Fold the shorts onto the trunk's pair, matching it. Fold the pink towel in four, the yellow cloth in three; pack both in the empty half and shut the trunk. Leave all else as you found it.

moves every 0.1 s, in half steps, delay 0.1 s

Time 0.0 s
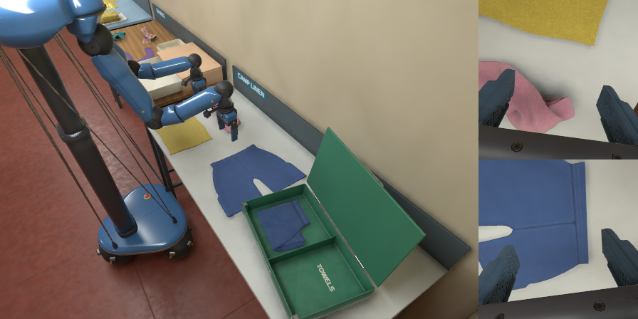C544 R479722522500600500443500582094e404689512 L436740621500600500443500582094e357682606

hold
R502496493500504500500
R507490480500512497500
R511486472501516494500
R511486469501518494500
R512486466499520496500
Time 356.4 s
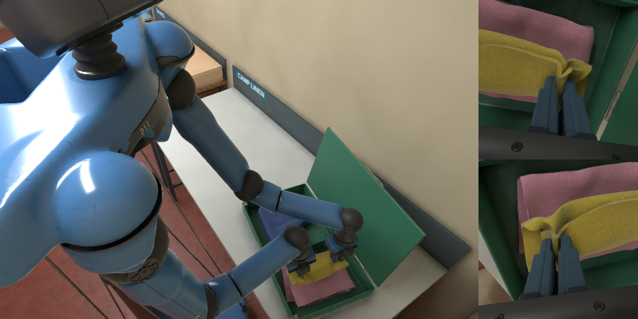C544 R544751371516599506593483533008e468690322 L575751382499600500594500533008e500677406

R498540501 L500538500
R498536501 L500534500
R500532500 L500530500
R500528500 L500526500
R500522500 L500522500
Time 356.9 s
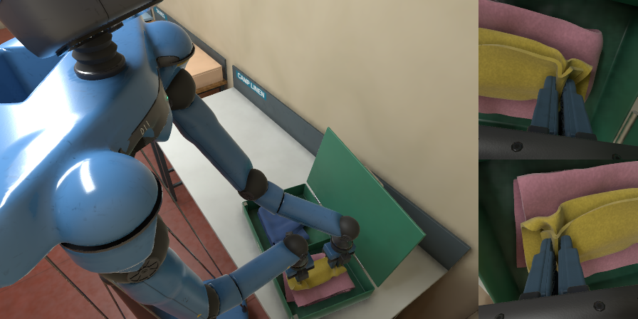C544 R544762371516599506593483533008e469689322 L575762382500600500594500533008e504675405

R497512500 L500512500
hold
hold
hold
R499502498500500500540 L498502501500500500540
R499504498500500500540 L500504500500500500540
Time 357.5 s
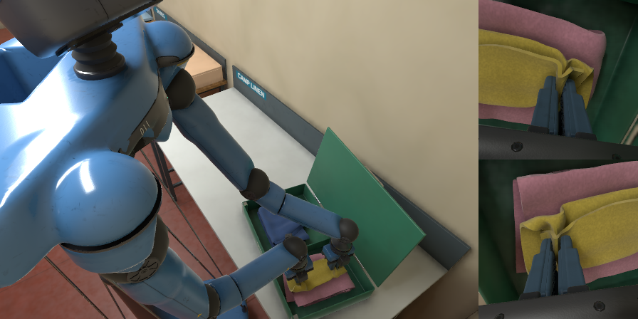C544 R543764371516599506593483533008e470689323 L575764381500600500594500533008e505674405

R497504500500500500540 L501504502500500500540
R496502498500500500540 L504502502500502500540
R493500498500502500528 L507502502500502500526
R490500497 L510500503
R488502497 L510500503
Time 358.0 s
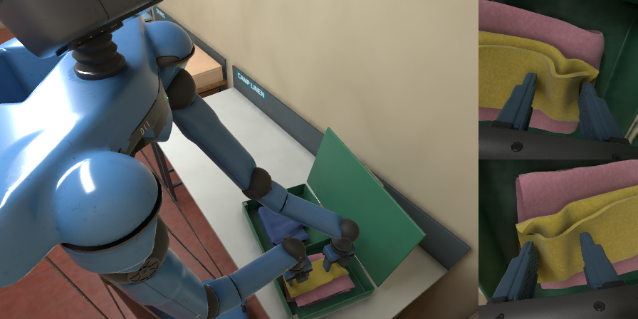C544 R542765370516599506593483532048e469689322 L576765382500600500594500533050e507673404

R489500496 L510500503
R493500498 L510500503
R496500498 L504500502
hold
hold
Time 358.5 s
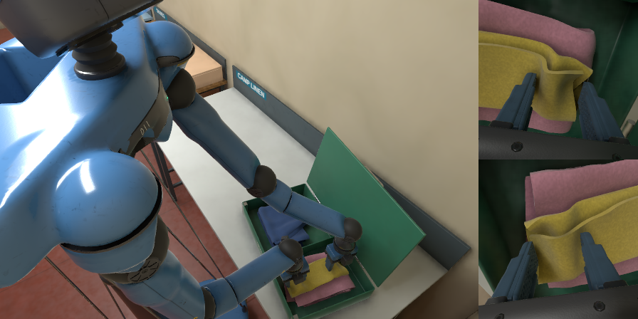C544 R540765369516599506593483532050e467690321 L578765383500600500594500533050e510670404

R498498501
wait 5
R499500498
hold
hold
hold
R500484500 L500484500
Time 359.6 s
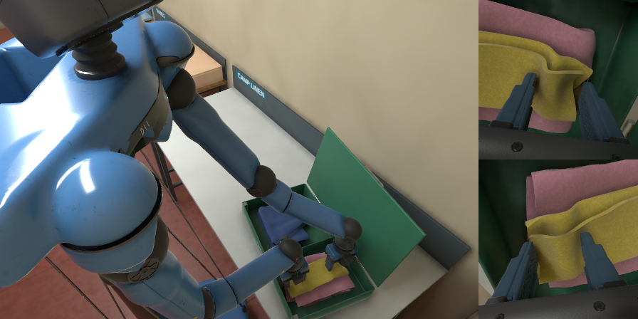C544 R540765369516599506593483532050e466690321 L578765383500600500594500533050e510671404

R501470502 L497468500
R502464503 L494464499
R503466500 L494466499
R506466501 L493466498
R507468502 L493468498
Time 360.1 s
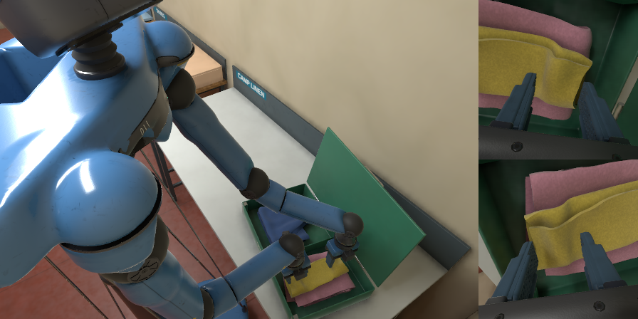C544 R540757369516599506593483532050e466690320 L577757382500600500594500533050e505674405

R505480504 L496482498
hold
hold
hold
R502502499500500500463 L497502500500500500463
R502506499 L496504501
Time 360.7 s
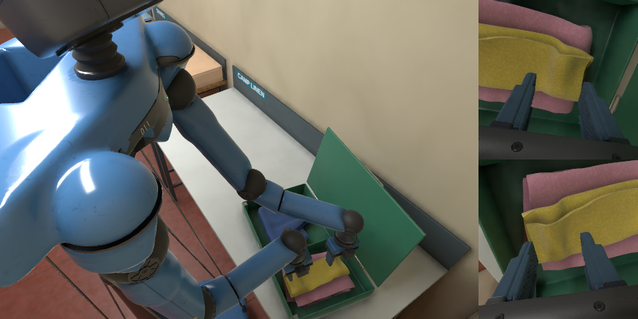C544 R541754370516599506593483532050e467690321 L577754382500600500594500533050e503676406

R502508499 L494506499
R500510500 L496508498
R500510500 L496510498
R501510502 L497510500
R503512500 L496510501
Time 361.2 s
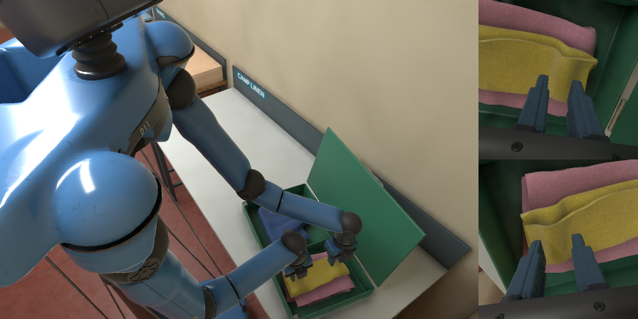C544 R542756370516599506593483532024e467690321 L575756382500600500594500533017e502676406

R502514499 L497512500
R500514500 L497514500
R500514500 L497514500
R500516500 L497514500
R500516500 L500514500
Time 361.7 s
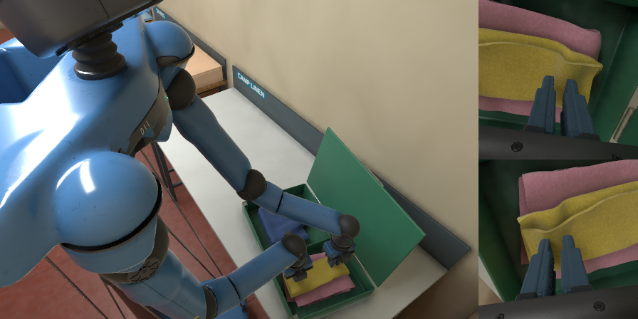C544 R542760370516599506593483532013e468690321 L575759382500600500594500533013e502676406

R497516500 L503516500
R494516499 L503516500
R490516497 L504514502
R492512496 L507512502
R492510496 L507508502
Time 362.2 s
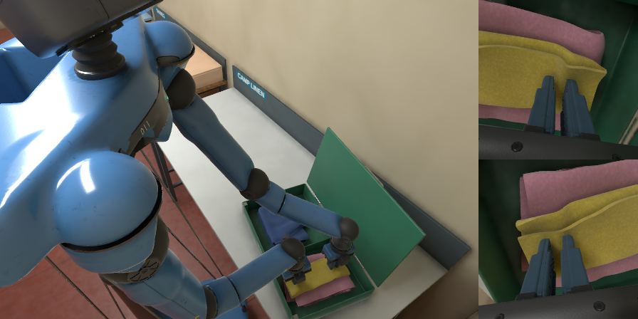C544 R541764370516599506593483532013e468690321 L575764382500600500594500533013e505674405

R490508497 L508504504
R490506497 L508504504
R490504497 L510504503
R489504496 L511502502
R488502497 L510502503
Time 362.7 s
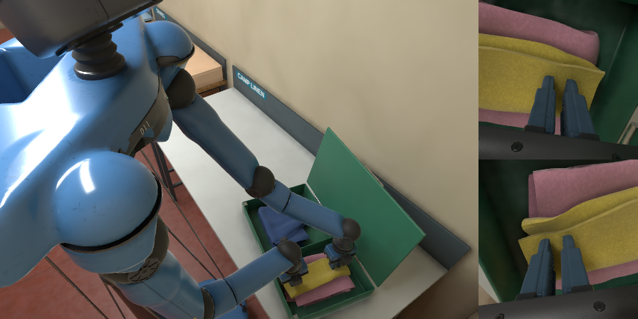C544 R539766369516599506593483532013e466690320 L577765383500600500594500533012e509671404

R489502496 L511502504
R490502497 L510502503
R493500498 L507500502
hold
R500500500
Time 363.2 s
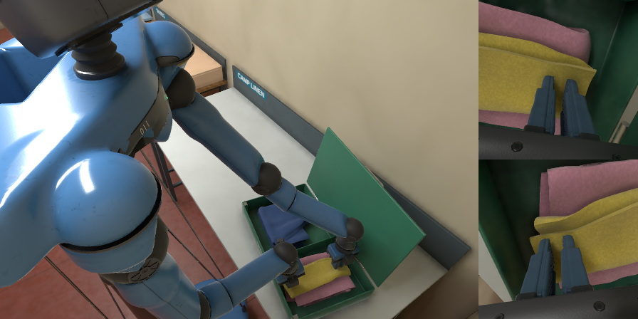C544 R536767368516599506593483532013e464690319 L580766384500600500594500533013e514667404

hold
R500498500 L500498500
R500490500 L500490500
R500478500 L500480500
R497468500 L500470500
R497464500 L497464500
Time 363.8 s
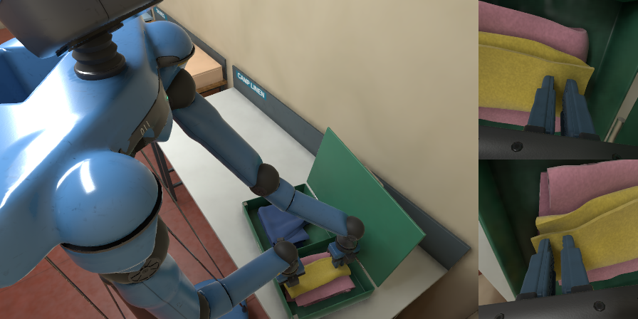C544 R536765368516599506593483532013e463690319 L580764384500600500594500533013e512669404

R500460500 L496460498
R500456500 L494458499
R500456500 L494460499
R500460500 L493466498
R500468500 L492470496
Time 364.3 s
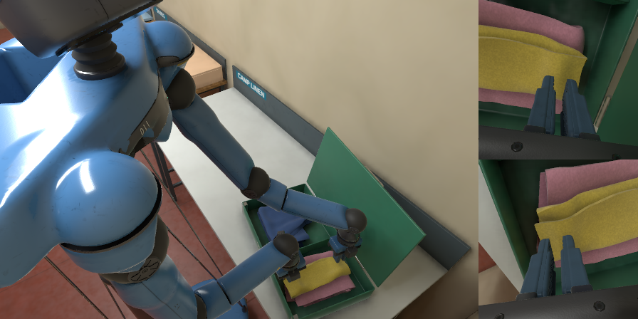C544 R536753368516599506593483532013e462691317 L579753383500600500594500533013e505675406

R500476500 L492476496
R500486500 L496486498
hold
hold
hold
R493478498499494498540 L492484506496500498540
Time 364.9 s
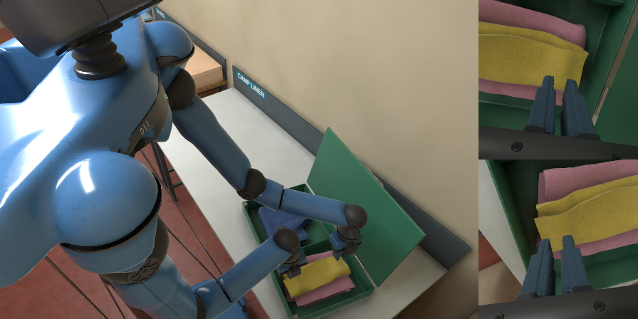C544 R536748368516599506593483532013e462691317 L578748383500600500594500533013e503676406

R487458492499488498540 L484468512489500496540
R481452492499486498540 L479462516486500495540
R478456491496486498540 L476460521485498494540
R479464488496482498540 L472462526485500494540
R478474487496478498530 L469464531485500496500
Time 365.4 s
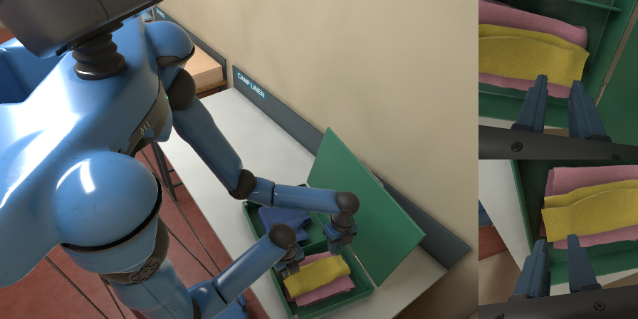C544 R532738366517598506589482542029e459691315 L574740386504599491594499533034e494682411

R476476485495474496500 L463462538485500496500
R475478484495474496500 L461462545484500495500
R475480484496474498500 L458466547484500495500
R474482485496472498500 L455468549486500495500
R474486485495474496500 L456472551486500495500
